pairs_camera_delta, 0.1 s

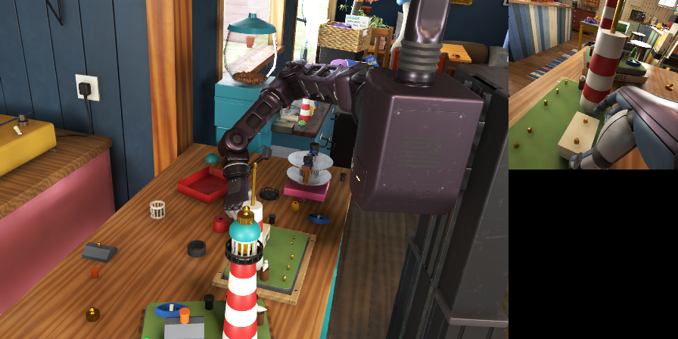R 1 129 1074, 41 87 27, -30 41 -86, 43, tips 12 1 104, 12 78 105, 6 37 55, -9 35 48, -19 35 44. Base. Camera 652, 5 -90 -44

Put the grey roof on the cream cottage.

position x=-17 y=-12 z=-5 rotation rx=-0.4 ry=+5.3 rz=+2.6 grip=+6 thumb thumb_x=+0 thumb_y=-5 thumb_z=+0 index index_x=+0 index_y=+4 index_z=+0 middle middle_x=+0 middle_y=-1 middle_z=+6 ring ring_x=+0 ring_y=-1 ring_z=+5 little little_x=+1 little_y=-1 little_z=+3
